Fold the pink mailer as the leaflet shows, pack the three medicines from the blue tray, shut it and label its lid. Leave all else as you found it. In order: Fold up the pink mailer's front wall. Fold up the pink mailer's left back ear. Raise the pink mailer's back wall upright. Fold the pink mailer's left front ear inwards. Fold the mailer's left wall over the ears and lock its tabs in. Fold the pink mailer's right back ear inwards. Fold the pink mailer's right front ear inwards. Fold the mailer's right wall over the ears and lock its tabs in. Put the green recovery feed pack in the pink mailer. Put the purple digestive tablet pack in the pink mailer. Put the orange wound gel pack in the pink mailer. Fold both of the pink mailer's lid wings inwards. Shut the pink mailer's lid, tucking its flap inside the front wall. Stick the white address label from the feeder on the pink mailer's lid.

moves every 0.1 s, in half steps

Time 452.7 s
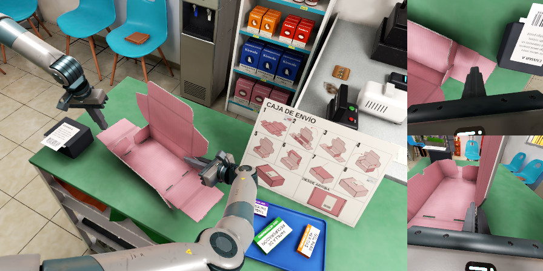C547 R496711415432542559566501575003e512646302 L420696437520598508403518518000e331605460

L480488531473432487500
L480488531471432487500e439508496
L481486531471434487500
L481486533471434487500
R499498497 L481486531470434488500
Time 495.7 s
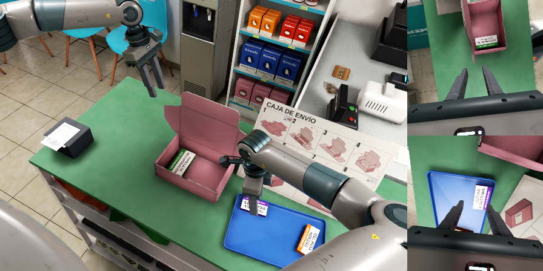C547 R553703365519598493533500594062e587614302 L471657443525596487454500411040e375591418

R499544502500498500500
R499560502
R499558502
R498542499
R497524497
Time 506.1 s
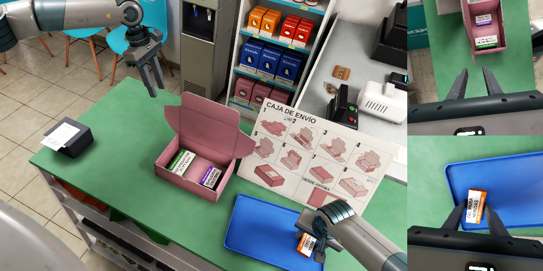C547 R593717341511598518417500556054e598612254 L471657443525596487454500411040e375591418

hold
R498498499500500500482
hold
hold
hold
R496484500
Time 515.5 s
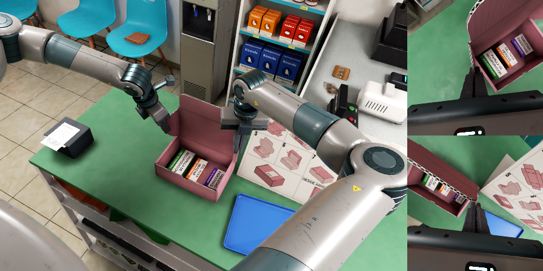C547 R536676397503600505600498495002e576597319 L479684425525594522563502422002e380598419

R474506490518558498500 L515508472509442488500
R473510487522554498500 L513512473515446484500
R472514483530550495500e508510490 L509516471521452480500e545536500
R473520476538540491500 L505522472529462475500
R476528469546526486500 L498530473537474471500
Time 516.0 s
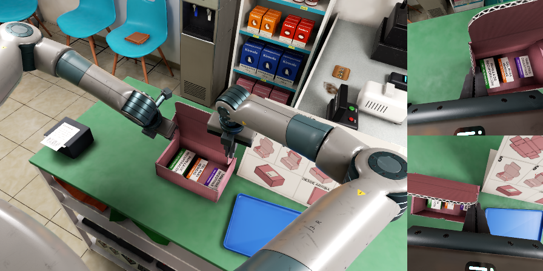C547 R531678395510598519591499459002e578598317 L481687420523588542586501449002e390605419

R480530469545512483500 L493530478540490475500
R485526473537502482500 L488526487536506484500e504558495
R490518481525496486500 L488518493526512493500e499530497
hold
L494504498
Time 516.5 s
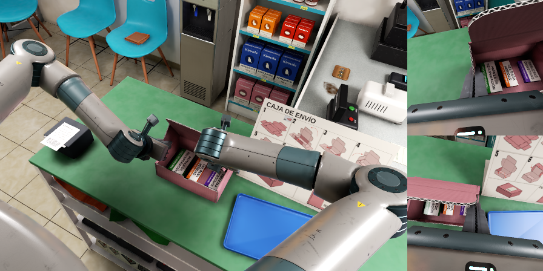C547 R527684389522587544589500454002e580604314 L480692416534570563587502451002e392615418

R499498497
hold
hold
R499498497502502501540
R499498497502502501540
R499498497502500501540
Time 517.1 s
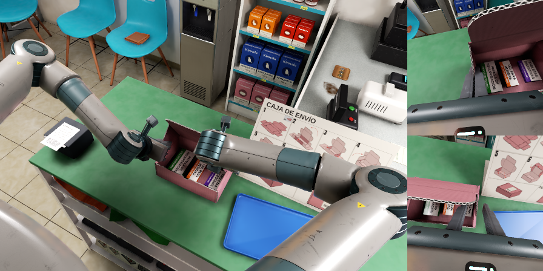C547 R527684389523586545589501454042e581605314 L480692416534569564587503451002e392615418

R498498499500500500540
R498498499500500500540
R498498499500500500522
hold
hold
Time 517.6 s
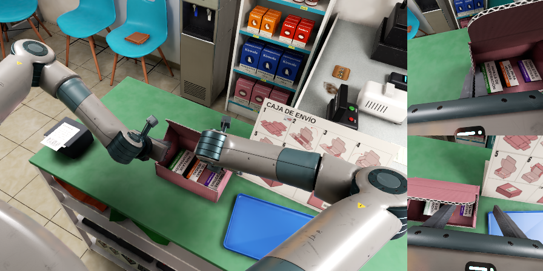C547 R527684389523586545589501454100e581605314 L480692416534569564587502451002e392615418

R488478480496488499500
R469444447487466495500e512444481
R454412420481446493500e517412466
R446398406477436493500e516398459
R451404427475434492500
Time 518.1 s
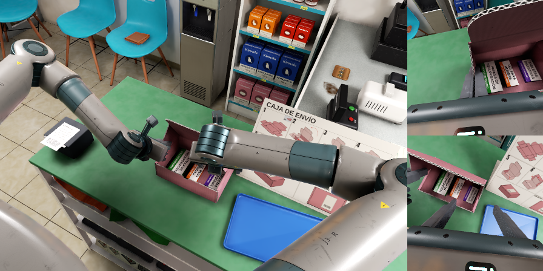C547 R520670376513590541598493484100e583593309 L480692416534569564587503451002e392615418

R462418470473432492500
R473436520473430492500
R484448558473430492500
R490454580475430492500
R494458588475430492500
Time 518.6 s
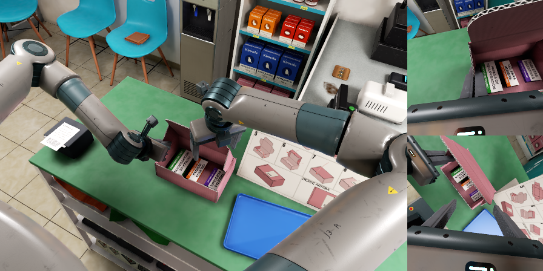C547 R516657384501597526592489537100e580579311 L480692416534569564587503451002e392615418

R495458590475430492500
R496458588475430492500
R498460589476428491500
R498458589478428491500
R493482579479438492500
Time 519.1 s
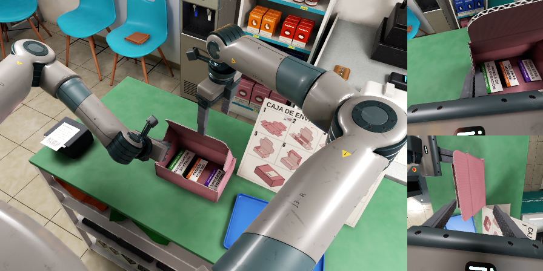C547 R516648404498600506560497580100e566578327 L480692416534569564587503451002e392615418

R481524559487454495500
R475556527493472495500e455532549
R473556492
R477546470501496498500
R481542460
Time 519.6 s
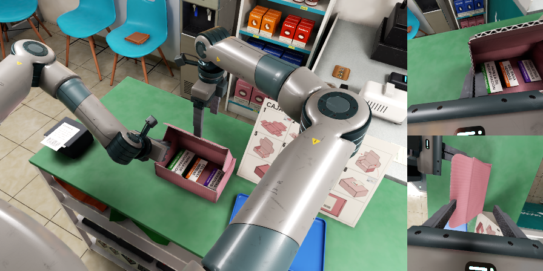C547 R510657407500600500546500589099e558582336 L480692416535569564587502451002e392615418

R485548466
R489556474
R493556484
R497554492 L500498500497500501500
R502548501
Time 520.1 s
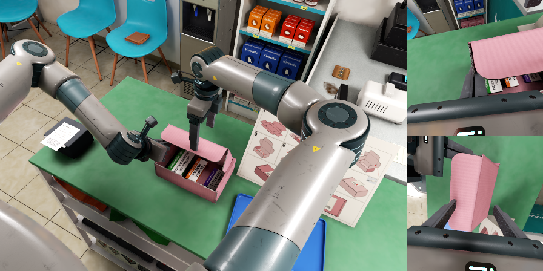C547 R508668403500600500545500589100e560587336 L480692416535569564587502451002e391616418

R504544506
R505536508
hold
R503502499 L499500497
R499484491
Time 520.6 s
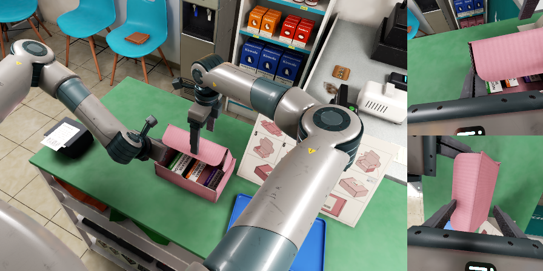C547 R509673404499600500545500589100e559591337 L480692417535569564587502450002e391615418

R497476490
hold
R500492496
hold
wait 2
L499500497497500501512
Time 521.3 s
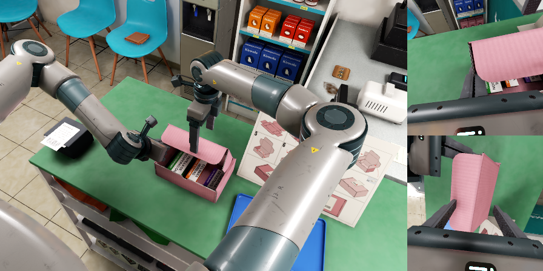C547 R508670403500600500546500589099e560589336 L480692417535569564587502450002e391616418

hold
hold
hold
hold
hold
L490496477
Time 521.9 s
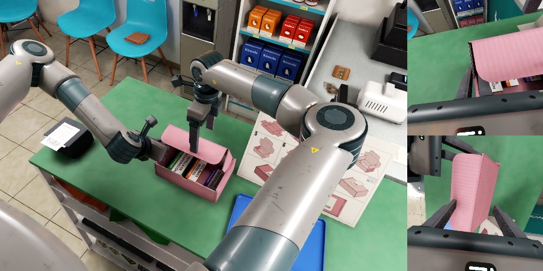C547 R508670403500600500546500589100e560589336 L479693416534570563587502450014e391615418

L469496436
L457500429490500494500e470514501
L461506461469502481500
L470510505449502472500
L475510527438504467500
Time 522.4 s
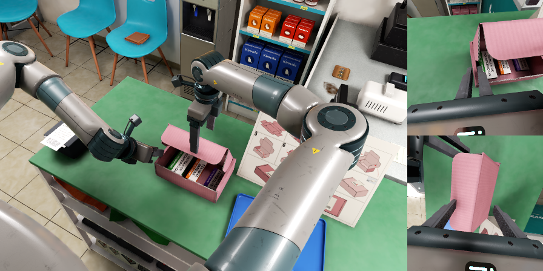C547 R509670403500600500546500589100e560589336 L472694409542577548586483451014e378617418

L486514537440504468500e345476478
L504524545449504472500e402484481
L516532541466502478500e453500488
L518536526482502486500
R500504494 L510530508
